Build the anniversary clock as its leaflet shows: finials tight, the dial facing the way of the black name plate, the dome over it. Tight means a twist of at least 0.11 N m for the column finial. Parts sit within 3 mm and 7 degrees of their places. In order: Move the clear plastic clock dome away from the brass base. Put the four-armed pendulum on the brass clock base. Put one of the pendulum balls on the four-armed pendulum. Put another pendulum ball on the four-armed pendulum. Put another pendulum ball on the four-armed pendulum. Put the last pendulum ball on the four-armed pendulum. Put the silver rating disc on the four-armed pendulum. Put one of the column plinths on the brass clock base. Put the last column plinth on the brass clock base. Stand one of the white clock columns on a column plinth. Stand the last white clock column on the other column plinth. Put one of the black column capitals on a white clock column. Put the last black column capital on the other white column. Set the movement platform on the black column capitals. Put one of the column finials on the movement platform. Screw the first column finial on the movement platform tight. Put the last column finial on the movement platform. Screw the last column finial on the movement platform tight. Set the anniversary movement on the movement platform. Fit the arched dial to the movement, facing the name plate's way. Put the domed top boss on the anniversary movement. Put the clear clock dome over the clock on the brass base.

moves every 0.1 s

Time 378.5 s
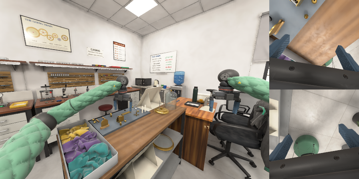C509 R636557380500600500596500472110e676555272 L477565409500600500596500472110e373563362 E516508

R499498499 L499499499
R499497499 L499497499
R500493499e497497505 L500493499e504497503
R500488499e497492505 L500488499e504492503
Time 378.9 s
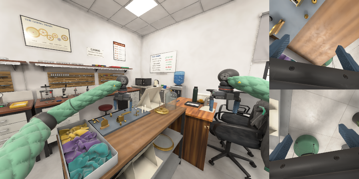C509 R636557380500600500596500472110e676555272 L477565409500600500596500472110e373563362 E516508

R499483498e497487506 L500483498e504488503
R499479498e497483506 L499479498e504484503
R499475499e497480506 L499475499e505480503
R500472499e496478507 L499472499e505478503
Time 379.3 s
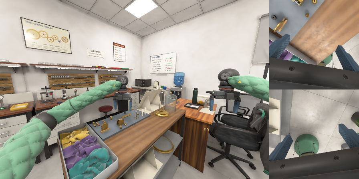C509 R636556380500600500596500472110e676555272 L477564409500600500596500472110e373563362 E516508

R499476499e496481507 L500476499e505481503
R499481499e497485506 L500482499e505486503
R499481499e497484506 L500481500e505485503
R500478499e497482506 L500478499e505482503
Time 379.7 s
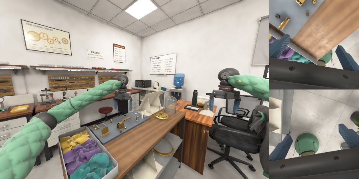C509 R636555380500600500596500472110e675555272 L477563409500600500596500472110e373563362 E516508

R500478499e497482506 L499479498e504483503
R499478499e497481506 L499478498e504482502
R499478499e497481506 L499478499e505481503
R499477499e497481506 L500477499e505480503
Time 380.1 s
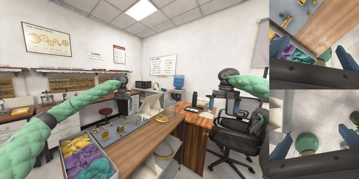C509 R636556380500600500596500472110e675555272 L477564409500600500596500472110e373564362 E516508

R500476499e497479506 L500477499e505480503
R499476499e497479506 L500476499e505479503
R499476498e497479506 L499475499e505479503
R499474498e497478506 L499474499e505478503
